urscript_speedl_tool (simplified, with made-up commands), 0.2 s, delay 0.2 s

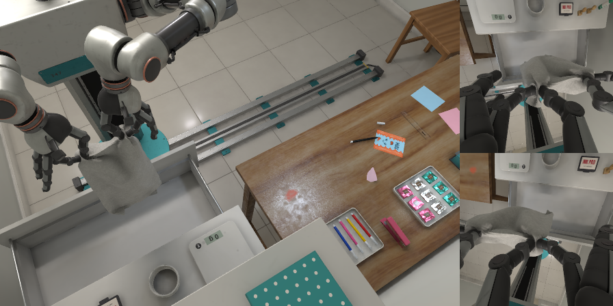R -361 685 375, 22 98 0, -73 16 -66, 0, tips 0 -10 145, 23 100 132, 0 7 145, -23 99 132. L -255 674 435, -11 97 -19, -93 -17 -33, 1, tips 0 11 145, 23 -64 146, 0 -7 144, -23 -64 147. Base. Camera 1857, 1 87 49, 100 -1 0

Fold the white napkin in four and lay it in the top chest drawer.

right: speedl(in_tool([0.000, -0.003, -0.001, -0.02, 0.00, -0.02]), a=5)
right: rq_move(255)
right: set_thumb([0.000, 0.000, 0.000])
right: set_index([0.000, 0.000, 0.000])
right: set_middle([0.000, 0.000, 0.000])
right: set_ring([0.000, 0.000, 0.000])
left: speedl(in_tool([-0.001, -0.001, -0.002, 0.02, 0.02, 0.00]), a=5)
left: rq_move(255)
left: set_thumb([0.000, 0.000, 0.000])
left: set_index([0.000, 0.000, 0.000])
left: set_middle([0.000, 0.000, 0.000])
left: set_ring([0.000, 0.000, 0.000])
set_base([0.000, 0.000, 0.00])
